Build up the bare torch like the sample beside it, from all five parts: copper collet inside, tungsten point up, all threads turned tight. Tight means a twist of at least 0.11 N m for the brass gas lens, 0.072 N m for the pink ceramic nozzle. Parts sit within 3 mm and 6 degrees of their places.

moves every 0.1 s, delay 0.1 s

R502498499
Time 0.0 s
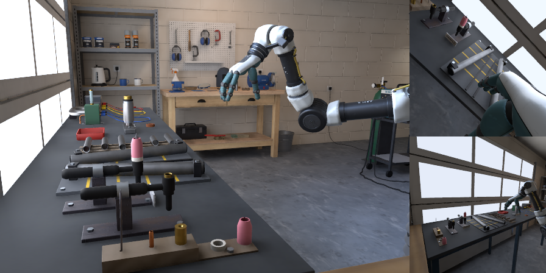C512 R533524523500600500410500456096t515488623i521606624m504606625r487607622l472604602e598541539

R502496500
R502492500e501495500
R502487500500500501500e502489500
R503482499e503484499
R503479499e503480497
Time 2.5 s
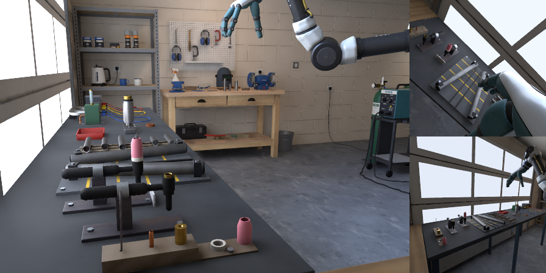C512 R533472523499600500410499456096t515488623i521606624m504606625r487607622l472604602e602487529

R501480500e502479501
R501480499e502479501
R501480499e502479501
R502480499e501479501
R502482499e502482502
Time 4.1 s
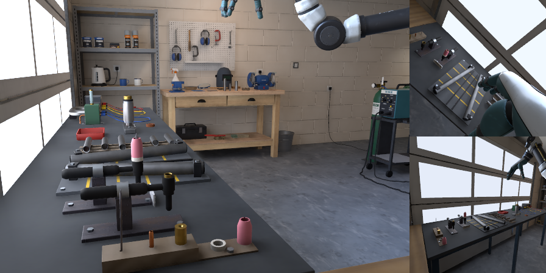C512 R533460523500600500410500456096t515488623i521606624m504606625r487607622l472604602e603473530

R501516494501507498500
R501523492502509498500
R501529491502511498500
R503534490502513498500
R505538490502514498500
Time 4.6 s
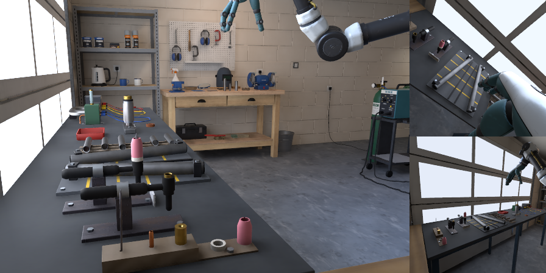C512 R532474519504600503404504473096t515488623i521606624m504606625r487607622l472604602e606484529

R507542489502515499500
R510544489501515500500
R512544490501515500500
R515544490500514500500
R517542491500514501500
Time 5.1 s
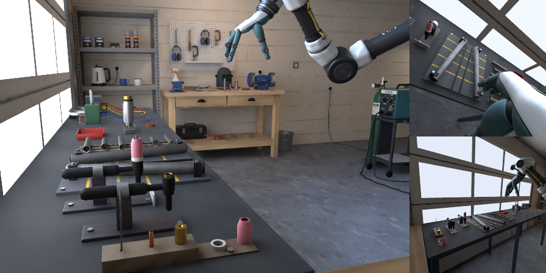C512 R537497514505600503400505499096t515488623i521606624m504606625r487607622l472604602e615501529

R519538492500513502500
R519534493499511503500
R518529495499510503500
R518525496499508502500
R515519497499507501500
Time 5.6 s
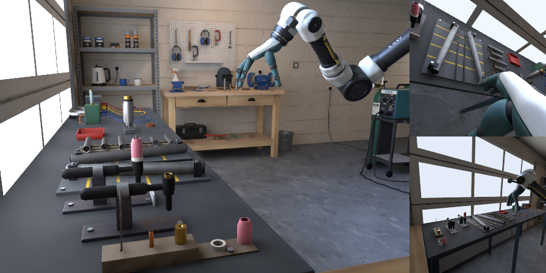C512 R545514511502600501402501517096t515488623i521606624m504606625r487607622l472604602e626513531

R512513498499505501500
R508508498499503501500
R505504498
hold
hold
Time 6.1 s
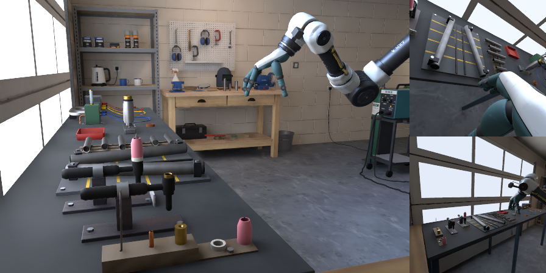C512 R549520511500600500403500523096t515488623i521606624m504606625r487607622l472604602e633518533

hold
hold
hold
R502496499
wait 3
B501499501
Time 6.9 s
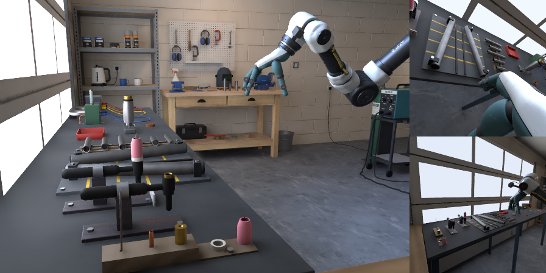C512 R549520511500600500403500523096t515488623i521606624m504606625r487607622l472604602e633518533

B503495508
B508487519
B514479532
B521472544
B525465554
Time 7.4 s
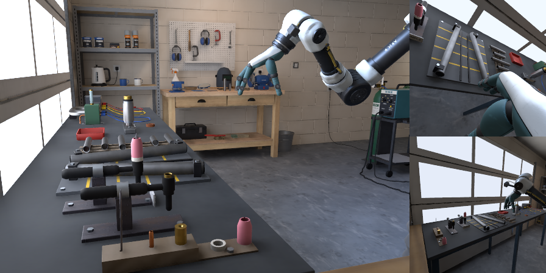C512 R538519502500600500401500515096t515488623i521606624m504606625r487607622l472604602e618517532

B529460562
B532456569
B536453575
B537452576
B538451578
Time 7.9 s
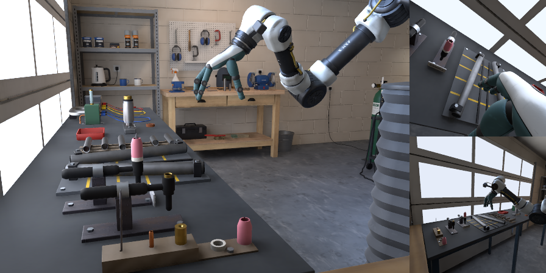C512 R509519474500600500400500491096t515488623i521606624m504606625r487607622l472604602e586517523

B537452578
B535454574
B531458567
B529461562
B524467553
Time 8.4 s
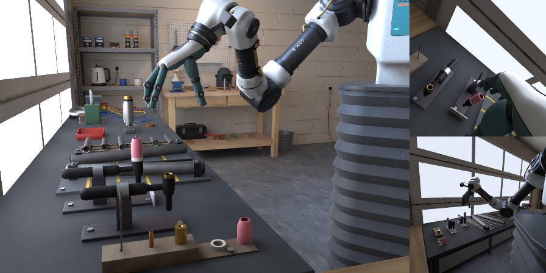C512 R485520432501600500406501465096t515488623i521606624m504606625r487607622l472604602e545518499

R504497500 B520472543
B514480532
B508488519
B503495508
hold
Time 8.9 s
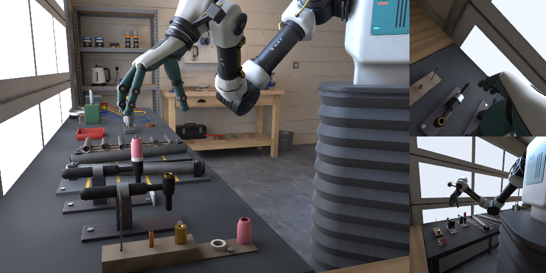C512 R479520411501600500412501453096t515488623i521606624m504606625r487607622l472604602e527518483

hold
hold
R498500499500501500500
hold
hold
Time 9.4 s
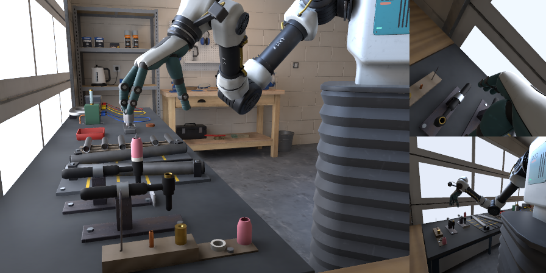C512 R479520412500600500411500454096t515488623i521606624m504606625r487607622l472604602e527518483

hold
hold
R502498500
Ri499500500m500491500r500498500
Ri497500500m500470494r500475500l501490505
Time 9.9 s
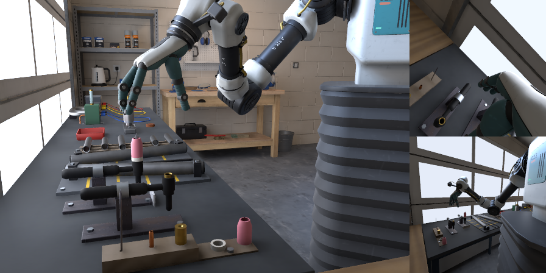C512 R479520412500600500411500454096t515488623i521606624m504606625r487607622l472604602e527518483

Ri495500500m501448474r501445484l504460505
Ri495500500m502450454r502442458l507438483
Rm502471458r502463447l506449456
Rl503477457
Rl500498475
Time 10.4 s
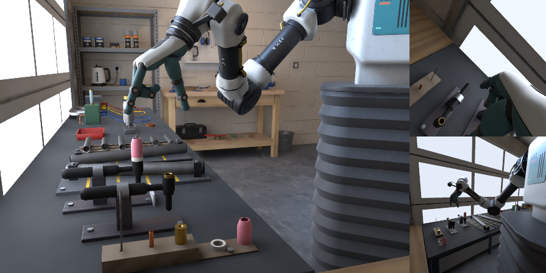C512 R479520412500600500411500454072t515488623i515605624m506544579r489540574l479538575e527518483

Rm500500498r500501497l500501494
Rr500500498l501500498
Rl501500498
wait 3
R501507490500507501500t500506502i500488502
R501517479500514501500t500512501i500483498
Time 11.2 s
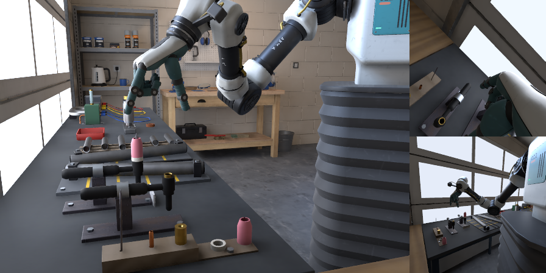C512 R479520412500600500411500454072t515488623i515605624m506544575r490540566l479538560e527518483

R503523471501518501500i500485496
R503523470501519502500t500510499i500487486
R502523471500519502500t500509494i501488485
R502523473500518502500t500512488i501490489
R502523473500518502500t501512484i502490496
